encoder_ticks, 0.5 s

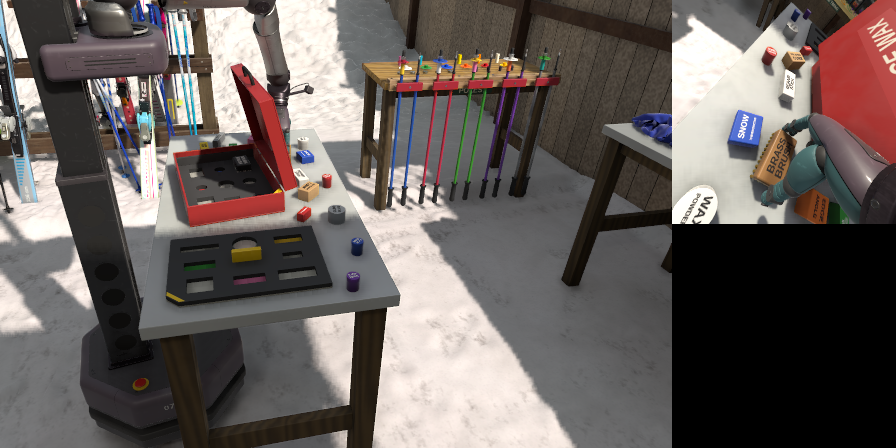R joints -7 95 36 64 109 -70 -7, 503 155 823, 4 12 -99, -30 -95 -12, 96, tips 15 -10 124, 23 101 126, 6 103 125, -10 40 66, -21 39 60. Torso joints 925. Base. Camera 66 -1332 1471, 33 78 -52, 93 -38 3
1969,3127,2456,2780,3293,1256,1966,96,15,-10,124,23,101,126,6,103,125,-10,40,66,-21,39,60,925,0,0,2048

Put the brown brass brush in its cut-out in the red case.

1963,3149,2454,2755,3292,1260,1963,96,15,-10,124,24,103,125,6,103,125,-10,40,66,-21,39,60,925,0,0,2048
